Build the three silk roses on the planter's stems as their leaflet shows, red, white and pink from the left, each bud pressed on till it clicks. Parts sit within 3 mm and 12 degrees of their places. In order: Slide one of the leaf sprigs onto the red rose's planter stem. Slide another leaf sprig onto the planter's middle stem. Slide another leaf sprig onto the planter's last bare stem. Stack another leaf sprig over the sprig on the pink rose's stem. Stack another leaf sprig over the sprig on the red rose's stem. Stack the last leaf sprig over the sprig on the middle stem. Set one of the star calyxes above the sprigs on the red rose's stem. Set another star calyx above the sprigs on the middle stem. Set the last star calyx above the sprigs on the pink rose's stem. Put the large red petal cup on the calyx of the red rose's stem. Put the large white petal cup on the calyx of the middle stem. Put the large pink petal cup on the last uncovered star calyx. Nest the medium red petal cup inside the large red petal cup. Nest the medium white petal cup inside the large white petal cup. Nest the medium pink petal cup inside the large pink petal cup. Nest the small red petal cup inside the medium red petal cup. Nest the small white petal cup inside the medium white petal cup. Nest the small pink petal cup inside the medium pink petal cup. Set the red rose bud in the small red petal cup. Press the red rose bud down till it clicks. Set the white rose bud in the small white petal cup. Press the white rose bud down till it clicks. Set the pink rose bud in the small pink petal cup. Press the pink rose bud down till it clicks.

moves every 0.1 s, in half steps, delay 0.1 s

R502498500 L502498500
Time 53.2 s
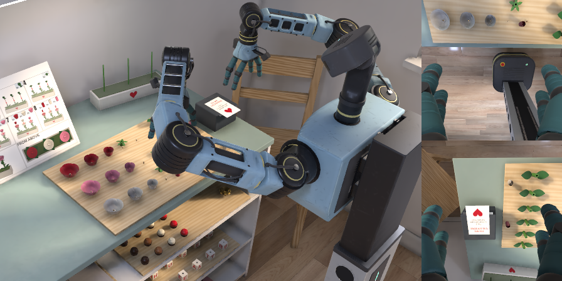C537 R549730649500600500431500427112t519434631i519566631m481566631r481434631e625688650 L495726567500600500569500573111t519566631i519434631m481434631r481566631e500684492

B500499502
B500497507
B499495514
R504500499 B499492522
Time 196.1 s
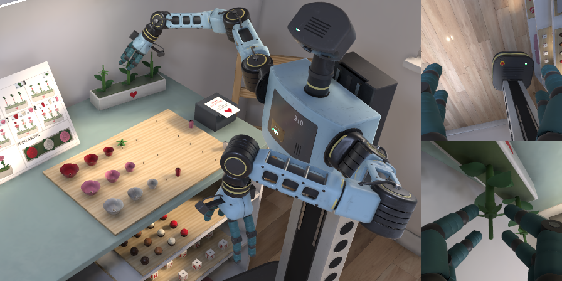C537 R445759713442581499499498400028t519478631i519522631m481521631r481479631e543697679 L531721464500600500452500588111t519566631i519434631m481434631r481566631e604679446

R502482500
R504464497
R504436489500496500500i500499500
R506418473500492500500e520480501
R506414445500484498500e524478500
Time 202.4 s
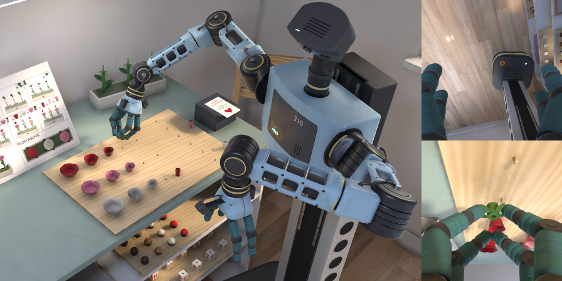C537 R449781632470586460580500440018t519485631i519519631m481507631r481493631e531699676 L531721464500600500452500588111t519566631i519434631m481434631r481566631e604679446

R519422598498532498500
R521426610498534498500
R521430616500534498500
R520434620500534498500
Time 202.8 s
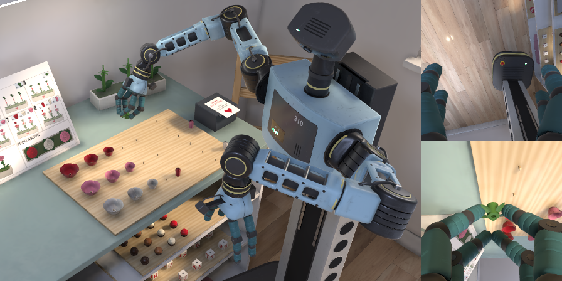C537 R452767650463586466567499426018t519485631i519519631m481507631r481493631e545693679 L531721464500600500452500588111t519566631i519434631m481434631r481566631e604679446

R522438622500536498500
R523442624498536500500e547488503
R523444624498536500500e543492502
R523448626500534500500e533496501
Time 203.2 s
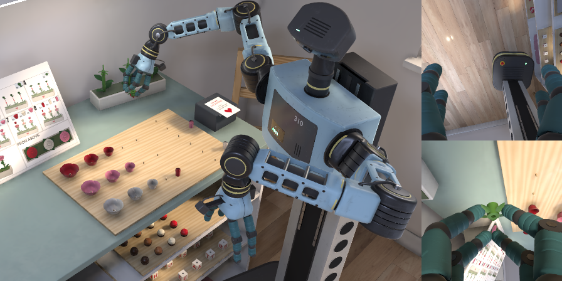C537 R455757671457586473551498414018t519485631i519519631m481507631r481493631e554691680 L531721464500600500452500588111t519566631i519434631m481434631r481566631e604679446

R525450626500534498500
R525454628500536498500
R525458630500536500500
R526462632500536500500
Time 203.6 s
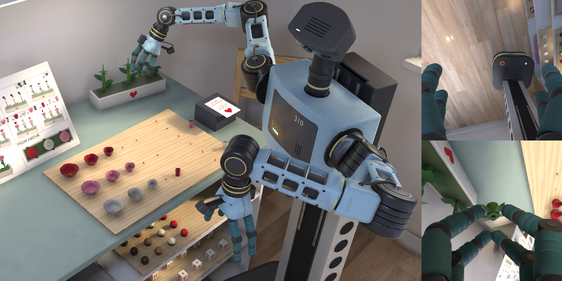C537 R458750689454586480535497406018t519485631i519519631m481507631r481493631e557690680 L531721464500600500452500588111t519566631i519434631m481434631r481566631e604679446

R526466632500536500500
R526472632500536500500
R523480630500534500500
R521494612500530500500
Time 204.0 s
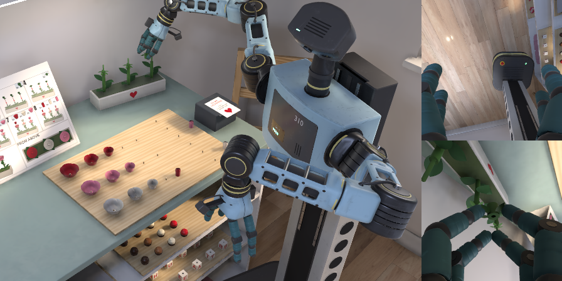C537 R463744712451586489515496401018t519485631i519519631m481507631r481493631e556690679 L531721464500600500452500588111t519566631i519434631m481434631r481566631e604679446

R518506590502524500500
R513512557502516500500
R508512529
R506510511
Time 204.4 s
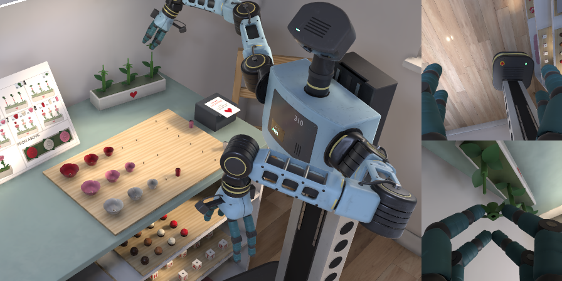C537 R466744729450587496500495400018t519485631i519519631m481507631r481493631e550692680 L531721464500600500452500588111t519566631i519434631m481434631r481566631e604679446

hold
hold
hold
hold
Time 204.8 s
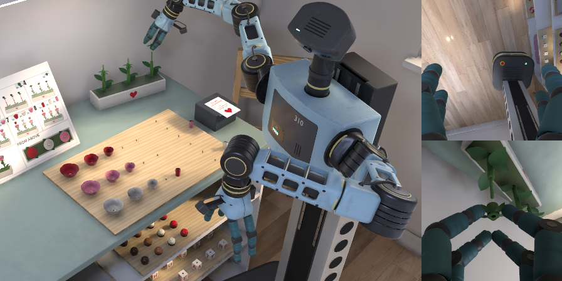C537 R466746730450587497499496400018t519485631i519519631m481507631r481493631e550692680 L531721464500600500452500588111t519566631i519434631m481434631r481566631e604679446

R502502500500502500500
R502504500498502502500
R502510500496500503500
R502514500494500503500
R502516500
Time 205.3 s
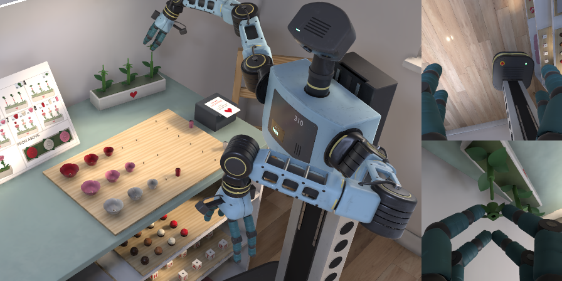C537 R466747730450586497498495400018t519485631i519519631m481507631r481493631e550693680 L531721464500600500452500588111t519566631i519434631m481434631r481566631e604679446

R502514500
R502510500
R502506500
hold
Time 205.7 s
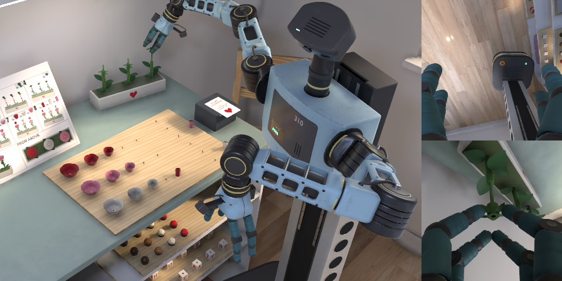C537 R466750730449586495499493400018t519485631i519519631m481507631r481493631e549695680 L531721464500600500452500588111t519566631i519434631m481434631r481566631e604679446

R504500499
hold
hold
hold
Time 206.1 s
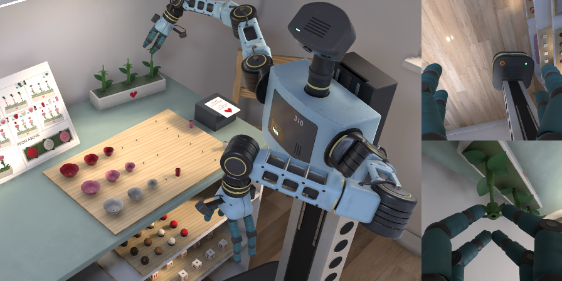C537 R466750730449586495499493400018t519485631i519519631m481507631r481493631e549695680 L531721464500600500452500588111t519566631i519434631m481434631r481566631e604679446

hold
R502504500
R502510500
R502520500
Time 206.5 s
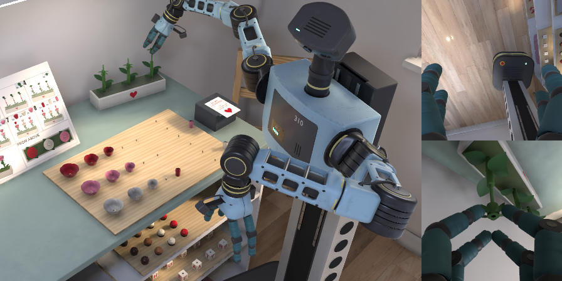C537 R466750730449586495499493400018t519485631i519519631m481507631r481493631e549695680 L531721464500600500452500588111t519566631i519434631m481434631r481566631e604679446

R502530500e498522502
R502536498e498522502
R502538498
R504532499
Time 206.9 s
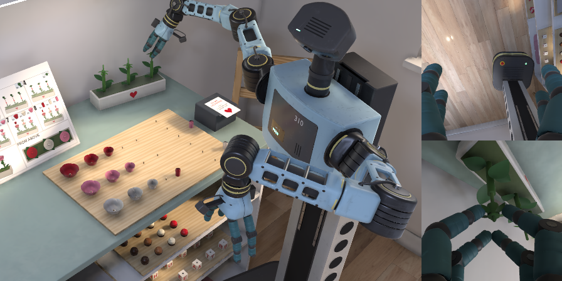C537 R466756730449586495499493400018t519485631i519519631m481507631r481493631e548698680 L531721464500600500452500588111t519566631i519434631m481434631r481566631e604679446

R504522499
hold
R502504500
hold
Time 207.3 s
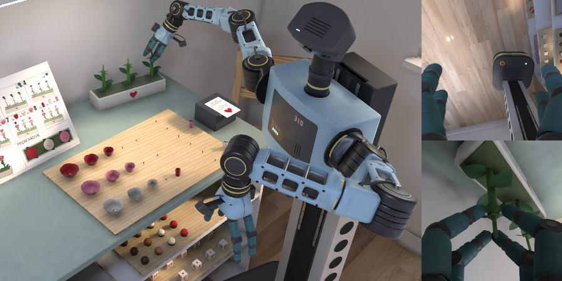C537 R466760730449586495499493400018t519485631i519519631m481507631r481493631e548699680 L531721464500600500452500588111t519566631i519434631m481434631r481566631e604679446

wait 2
Rt500501500i500498500r500501500
Rt500499500i500499500m500499500r500499500
Rt500498500i500502500m500502500r500498500
Rt500496500i500504500m500505500r500496500
Rt500492500i500508500m500514500r500487500
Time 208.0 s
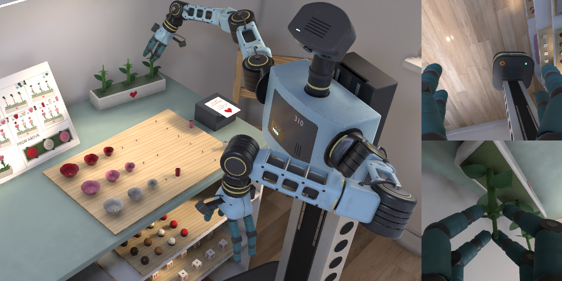C537 R466760730449586495499493400021t519484631i519521631m481508631r481491631e548699680 L531721464500600500452500588111t519566631i519434631m481434631r481566631e604679446

Rt500494500m500513500
Rt500498500i500501500
Ri500496500
hold
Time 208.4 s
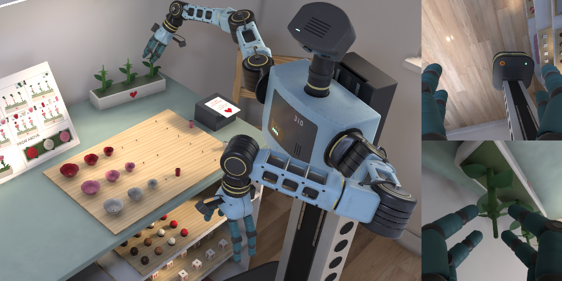C537 R465760730449586495499493400032t519478631i519526632m481521631r481480631e548699680 L531721464500600500452500588111t519566631i519434631m481434631r481566631e604679446

hold
R504484497t500495500i500504500m500506500r500494500
R502466498t500483500i500517500m500518500r500482500
R499440490t500482500i500518500m500518500r500481500
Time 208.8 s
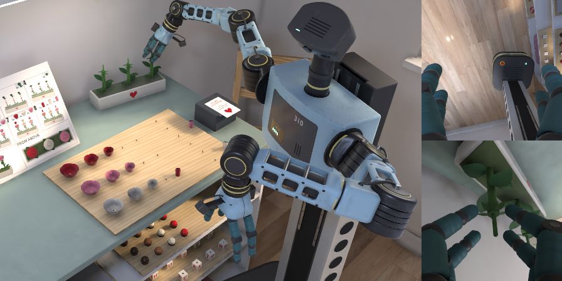C537 R465758730449586495498493400033t519475631i519525632m481524631r481476631e548699680 L531721464500600500452500588111t519566631i519434631m481434631r481566631e604679446

R492424475500498500500
R480424448500494500500
R468436422500492500500
R455452400500488500500m500502500
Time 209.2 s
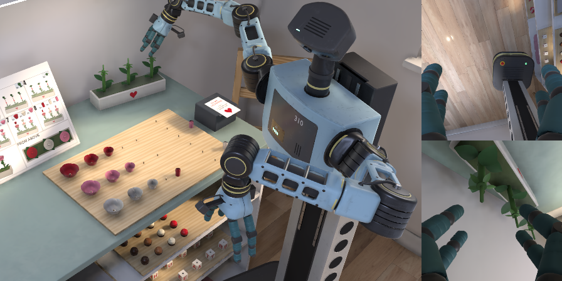C537 R463747725449586495500494400064t519460631i519540632m481540631r481460631e550694680 L531721464500600500452500588111t519566631i519434631m481434631r481566631e604679446

R447464387500488502500
R440474380500486502500e491482495
R437478378500486502500e483486494
R435482378500486500500e471494494
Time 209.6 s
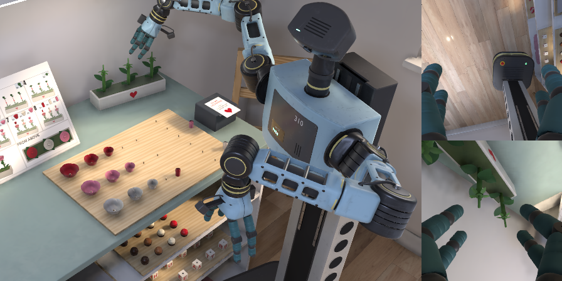C537 R452741704450586492508495400065t519459631i519541632m481541631r481459631e550688679 L531721464500600500452500588111t519566631i519434631m481434631r481566631e604679446

R435484378500486500500
R435486378500486500500
R437488378500486502500
R437492378500486502500
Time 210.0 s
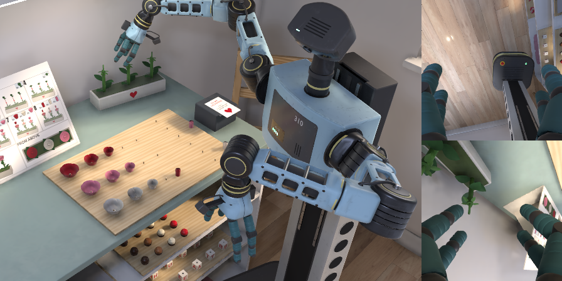C537 R442739687451586489514495401065t519459631i519541632m481541631r481459631e545687678 L531721464500600500452500588111t519566631i519434631m481434631r481566631e604679446

R439494376500486502500
R443498375502486502500
R445500373502486502500
R449504372500488502500
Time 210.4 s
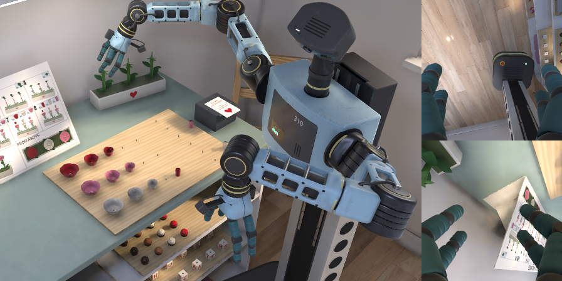C537 R430739664452587486523497403065t519459631i519541632m481541631r481459631e533690675 L531721464500600500452500588111t519566631i519434631m481434631r481566631e604679446

R452506372500488502500
R458512371500488502500
R462516368500486502500
R466520368500486502500
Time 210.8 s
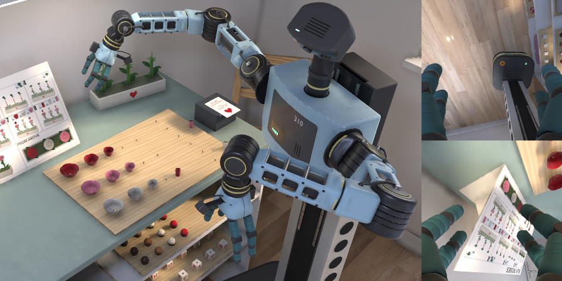C537 R422741642453587483530497405065t519459631i519541632m481541631r481459631e522698671 L531721464500600500452500588111t519566631i519434631m481434631r481566631e604679446

R472524367500486502500
R476532368500488502500e438558451
R482538369500488502500e443552446
R487546373502488502500
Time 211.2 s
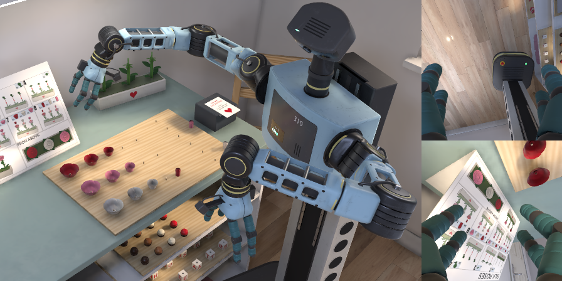C537 R417746620455587480537498407065t519459631i519541632m481541631r481459631e511709663 L531721464500600500452500588111t519566631i519434631m481434631r481566631e604679446

R492556376502486502500
R495568384502486502500
R496578391500486502500
R498592405500488502500
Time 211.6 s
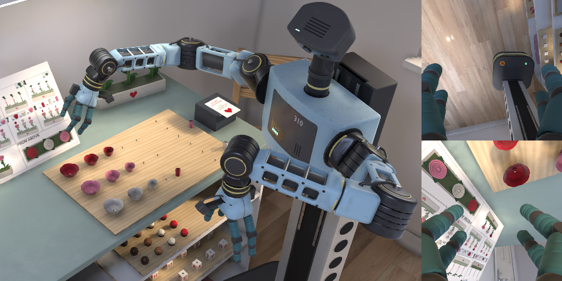C537 R414757600456587477544499410065t519459631i519541632m481541631r481459631e503717654 L531721464500600500452500588111t519566631i519434631m481434631r481566631e604678446

R498602421500488502500
R499602441500490502500
R500594462500490502500
R501570480
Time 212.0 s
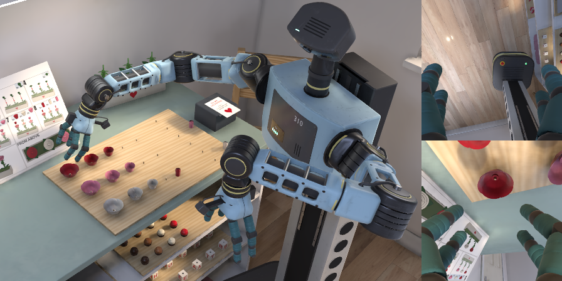C537 R414774589457587475550500413065t519459631i519541632m481541631r481459631e501724646 L531721464500600500452500588111t519566631i519434631m481434631r481566631e604678445

R503548491
hold
hold
R502502502
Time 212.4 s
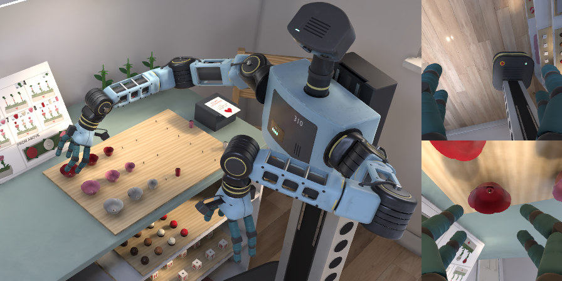C537 R414780587457587474551500414065t519459631i519541632m481541631r481459631e501726645 L531721464500600500452500588111t519566631i519434631m481434631r481566631e604678445

hold
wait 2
R498504498
R493512495
R487522494
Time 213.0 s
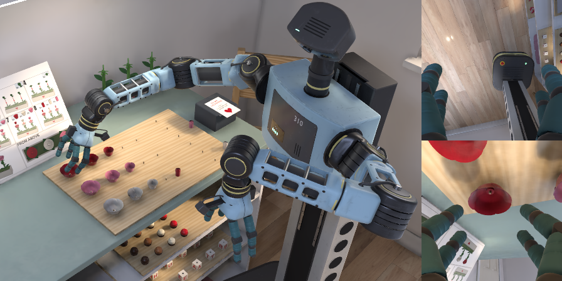C537 R413780588457587474551500414065t519459631i519541632m481541631r481459631e501727645 L531721464500600500452500588111t519566631i519434631m481434631r481566631e604678445

R485528494
R491524495
R495518497
hold
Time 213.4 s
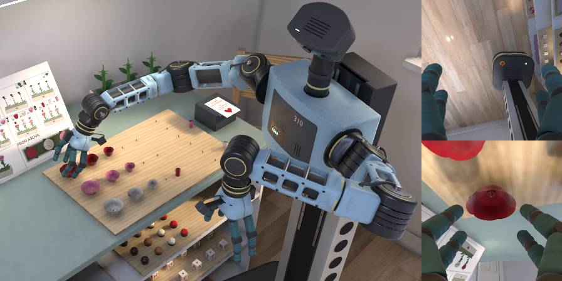C537 R411785586457587474551500414065t519459631i519541632m481541631r481459631e499729641 L531721464500600500452500588111t519566631i519434631m481434631r481566631e604678445

hold
hold
hold
Rt500511500i500489500m500489500r500512500
hold
